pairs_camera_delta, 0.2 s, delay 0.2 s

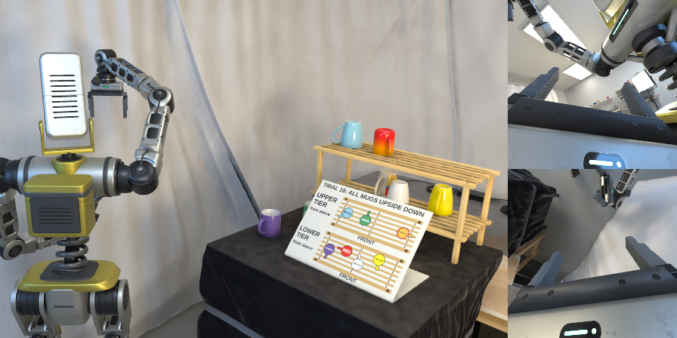R -545 -205 1874, -3 96 29, -100 -1 -7, 110. L -589 123 1838, 53 -56 -64, -11 70 -70, 110. Base. Camera 784, 3 -96 -29

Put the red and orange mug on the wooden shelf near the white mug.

R: position x=+1 y=+0 z=-1 | L: position x=+0 y=+0 z=+0 rotation rx=+0.0 ry=-0.1 rz=+0.1 | base forward=+115 left=-13 turn_left=-12.9
